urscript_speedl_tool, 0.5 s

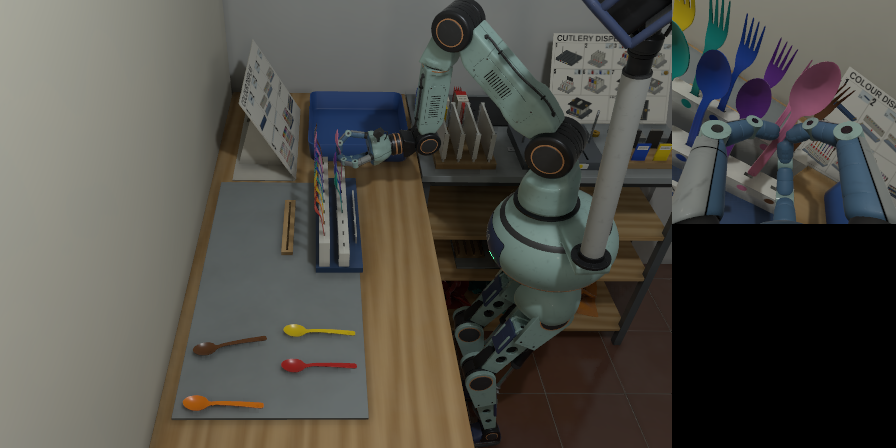R 20 962 1423, -98 14 -15, -16 -1 99, 7, tips 0 -14 132, 9 6 131, -8 6 131. Base. Camera 1973, 1 65 76, 100 -2 0

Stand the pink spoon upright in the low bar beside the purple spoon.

speedl(in_tool([-0.011, -0.002, 0.007, 0.00, 0.00, 0.00]), a=5)
rq_move(255)
set_thumb([0.000, 0.000, 0.000])
set_index([0.000, 0.000, 0.000])
set_middle([0.000, 0.000, 0.000])
set_base([0.000, 0.000, 0.000])
